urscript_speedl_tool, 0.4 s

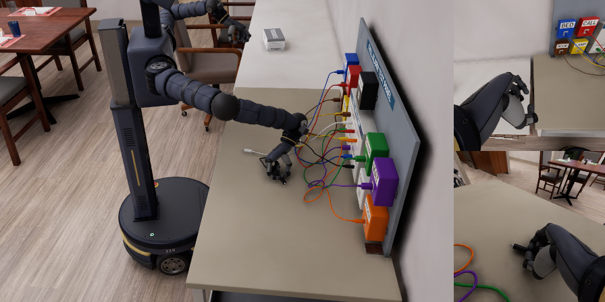R 155 943 1164, 13 86 -50, -97 0 -24, 0, tips 17 36 106, 19 52 108, 7 43 72, -10 40 63, -21 40 57. L 37 716 1932, 10 87 -49, -98 0 -19, 13, tips 17 -27 107, 17 -67 107, 6 -43 74, -10 -40 66, -21 -39 59. Base. Camera 941, -2 57 82, 100 4 0

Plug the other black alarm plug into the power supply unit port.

speedl(in_tool([0.027, -0.001, -0.045, 0.00, 0.00, 0.00]), a=5) # right
rq_move(254) # right
set_thumb([-0.002, -0.015, 0.009]) # right
set_index([-0.001, 0.010, 0.008]) # right
set_middle([0.000, 0.000, -0.012]) # right
set_ring([0.000, 0.000, -0.011]) # right
set_little([0.001, 0.003, -0.005]) # right
speedl(in_tool([0.000, 0.000, 0.000, 0.00, 0.00, 0.00]), a=5) # left
rq_move(220) # left
set_thumb([0.000, 0.000, 0.000]) # left
set_index([0.000, 0.000, 0.000]) # left
set_middle([0.000, 0.000, 0.000]) # left
set_ring([0.000, 0.000, 0.000]) # left
set_little([0.000, 0.000, 0.000]) # left
set_base([0.000, 0.000, 0.000])
